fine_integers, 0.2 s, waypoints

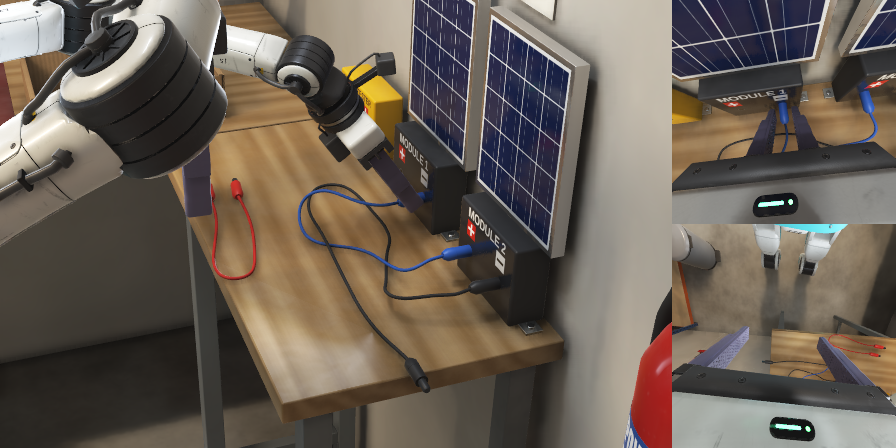R 373 3 285, 0 0 -100, 0 100 0, 128. L 712 287 54, 57 4 -82, 7 -100 0, 30. Camera 260 -918 767, 24 83 -51, 96 -27 1
37265,320,28498,3,31413,3,12800,71207,28698,5389,-29800,-1017,-9325,2955

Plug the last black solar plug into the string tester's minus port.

37343,259,28489,14,31414,-5,12800,71262,28674,5351,-29799,-1018,-9363,2955
